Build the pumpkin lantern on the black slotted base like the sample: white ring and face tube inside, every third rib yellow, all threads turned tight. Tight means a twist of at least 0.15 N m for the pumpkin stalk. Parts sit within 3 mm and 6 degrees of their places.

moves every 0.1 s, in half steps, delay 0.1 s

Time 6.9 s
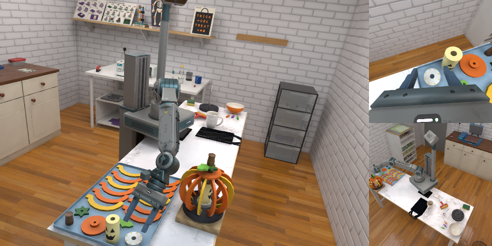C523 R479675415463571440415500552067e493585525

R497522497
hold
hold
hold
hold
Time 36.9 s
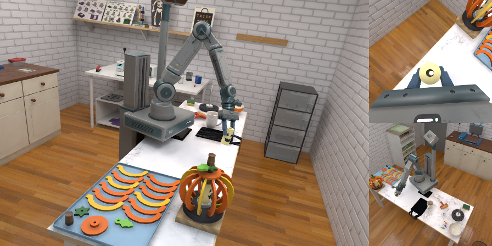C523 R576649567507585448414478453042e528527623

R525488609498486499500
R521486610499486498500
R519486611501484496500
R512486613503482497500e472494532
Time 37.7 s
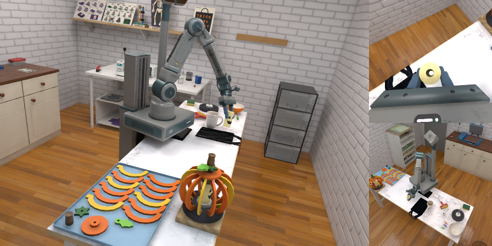C523 R584643616522584451427481434042e517524637

R499484614505480495500
R497484615505480495500
R495484615505480495500
R495484615504478495500
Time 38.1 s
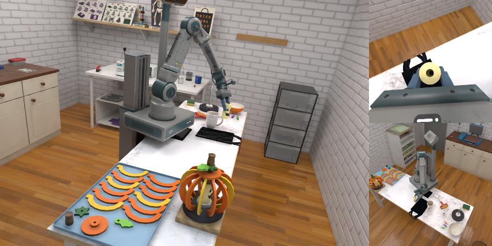C523 R583640641532585458437486424042e512523640

R497484613504478495500
R497484613504480495500
R495484615505480495500
R495484615505480495500e492510535
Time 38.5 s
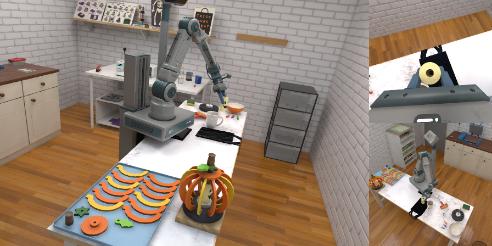C523 R582637665541584466449490414042e510524645

R495484615504480495500
R495484615504480495500
R495484613503480497500
R493482612503480497500
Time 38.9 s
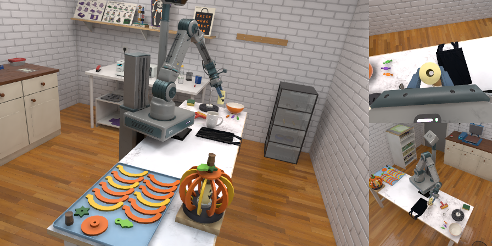C523 R581633691548584475463494407042e509527653

R493482614503480497500
R493482614503480497500
R495480613503480497500
R495480613502480499500
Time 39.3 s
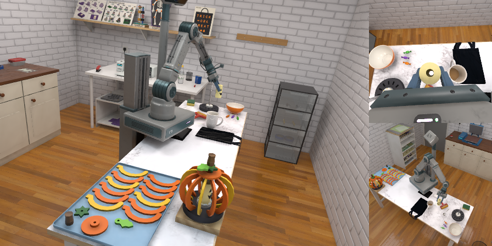C523 R579629715553583484476496403042e511531662

R495480615502480499500e503532547
R495480615502480499500
R493480614502480501500
R494480610503482503500
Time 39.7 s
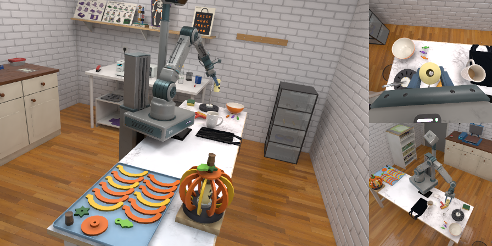C523 R578625740555583493491497400042e512539672

R494480610503482503500
R493484612503482503500
R492488608503482505500
R496496588503486505500
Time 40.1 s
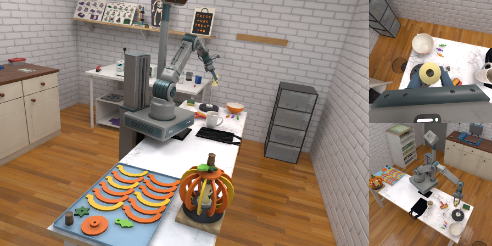C523 R576621765553585501504499400042e516551683

R497500562503490503500
R498502531
R500500508502498501500
hold
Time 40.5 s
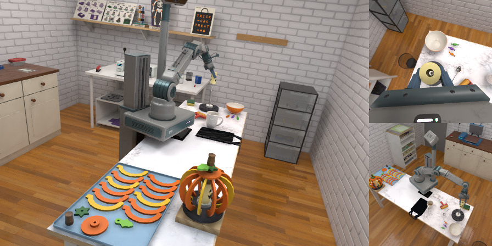C523 R575622779550586506512500401042e518563691

hold
R500498500
hold
hold
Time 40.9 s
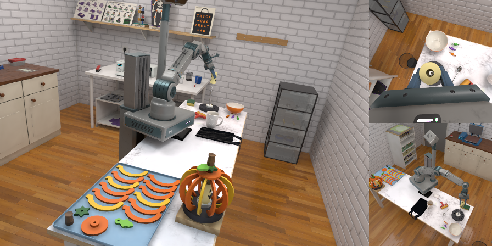C523 R575621779550586507512501401042e519563691

hold
R499508498
R497518497
R499534498
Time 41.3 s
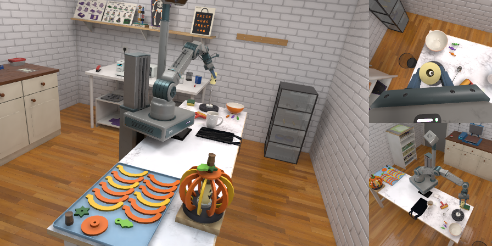C523 R575623779550586507512501401042e519563691

R500548500
R500554500e495512509
R500548500
R498532499
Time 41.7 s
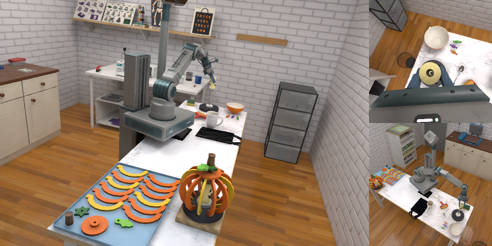C523 R575633779550586507512501401042e519564692

R500520500
R500512500
R498510499
hold
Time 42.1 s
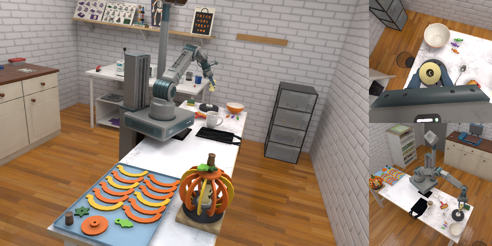C523 R575637779550586507512501401042e519566693

R500504500
hold
hold
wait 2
R500524500
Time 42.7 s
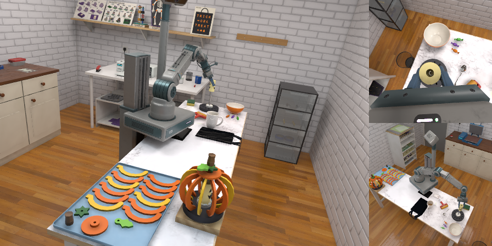C523 R575638779550586507512501401042e519566693

R500552500
R500576500
R498584499
R498584499
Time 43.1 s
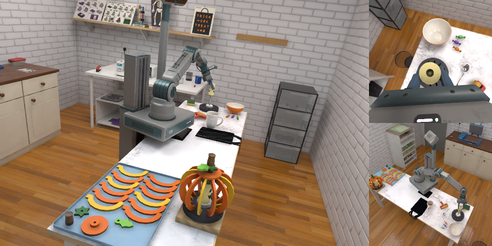C523 R575648779550586507512501401042e519569695

R498580499
R500564500
R500544500
R500526500
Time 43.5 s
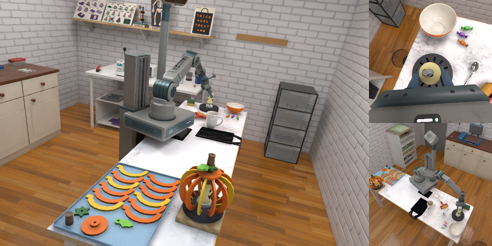C523 R575664779550586507512500401042e520577698

R498516499
R500506500
hold
R500500500
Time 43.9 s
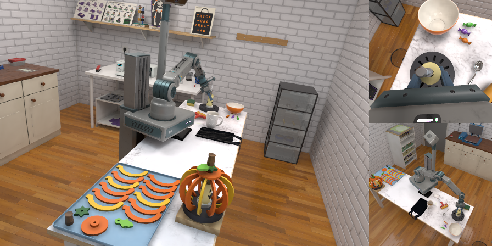C523 R575669779550586507512500401042e521579699

hold
hold
R500502500
R500504500
R500506500
R500500500
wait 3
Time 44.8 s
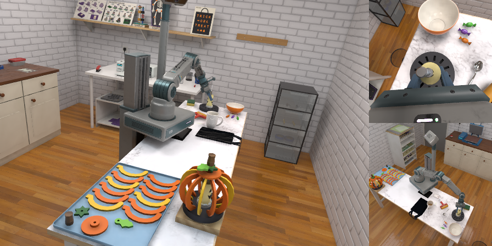C523 R575669779550586507512501401042e521580699

hold
hold
R500500500500500500515
hold
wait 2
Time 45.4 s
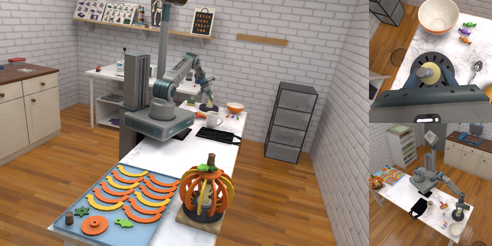C523 R575669779550586507512500401057e521580699

R496492499
R484472498
R473454494
R472450488501498498500
R480456474499492498476
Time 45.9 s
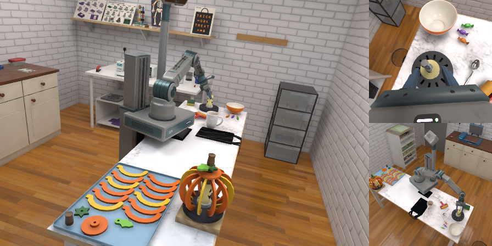C523 R572663778550586507512501401057e519575698

R490462445497484495500
R497468416496476491500
R501476401499470489500
R502484397499466487500
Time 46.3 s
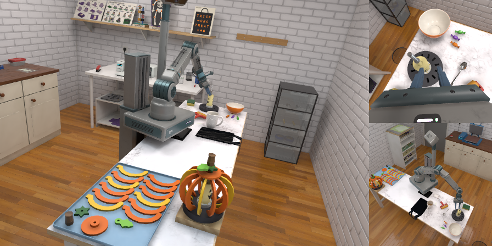C523 R569655767553584512524499403033e516558689

R508488398497466487500e458428449
R509490401497466489500e452442457
R508494396496468493500e462452458
R508500390492468500500e477458456
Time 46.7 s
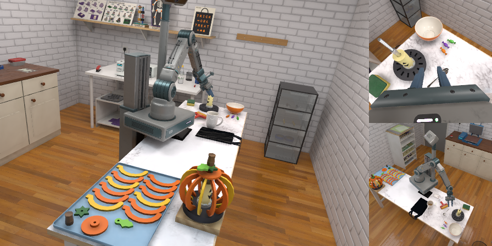C523 R571651746556579526548495412033e508542677

R504508389488470507500
R502512388487472511500
R505508393489472511500
R509500401491472510500
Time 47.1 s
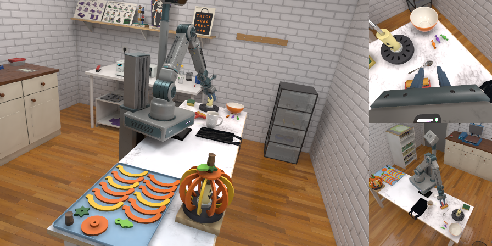C523 R572652722546583532566491426033e510533664

R509496409492472508500
R511492416492470506500
R513492416495470505500
R512496412496472507500
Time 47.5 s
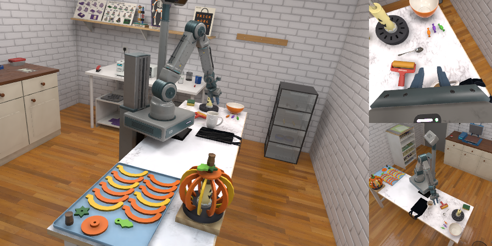C523 R574651702534587535581492442033e520527644

R510500407495472509500
R503504401497470512500
R497506393498468516500e514500429
R490508387503468518500e511502432
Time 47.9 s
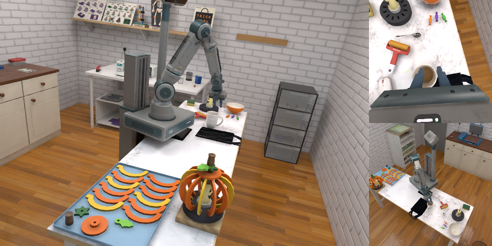C523 R576651683520590539592496462033e526526625

R483508389508468517500e511506430
R475506391512470516500e512508429
R470504392515470515500e509510432
R465504395515472513500e506512433
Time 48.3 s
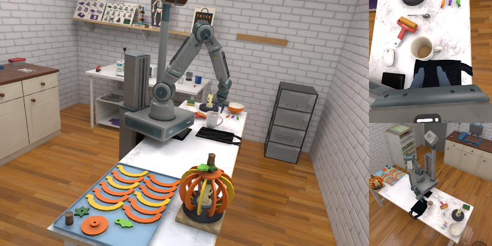C523 R572652659498589546598509485033e528527610

R463506396516474509500
R457508396515476506500
R452508399513478506500
R447510402511478505500
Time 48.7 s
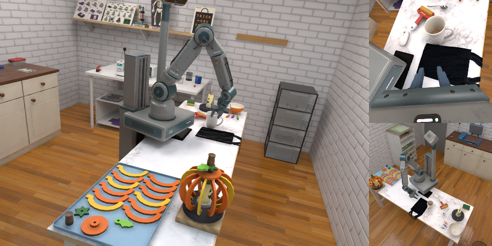C523 R564653637483582555598517506033e529530596

R444514403509478505500
R442516405507480504500
R437518405505480504500
R435520407503480503500
